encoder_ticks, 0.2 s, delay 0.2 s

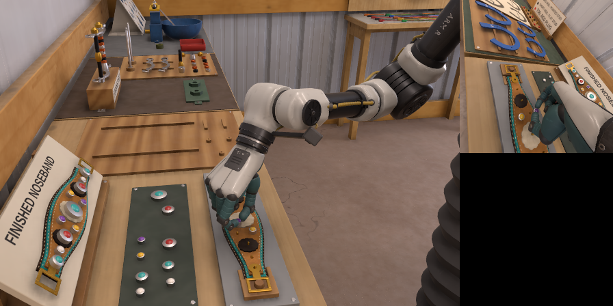R joints -6 29 108 37 -62 -13, 423 -322 35, 3 1 -100, 94 34 3, 3, tips 18 33 107, 19 58 108, 7 45 65, -10 43 57, -22 41 52. Torso joints 435. Base. Camera 749 207 498, -45 -77 -46, -86 51 0
1985,2379,3279,2469,1341,1904,3,18,33,107,19,58,108,7,45,65,-10,43,57,-22,41,52,435,0,0,2048

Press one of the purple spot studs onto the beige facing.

1988,2356,3243,2461,1362,1875,0,18,36,105,19,54,106,7,45,65,-10,43,57,-22,41,51,435,0,0,2048
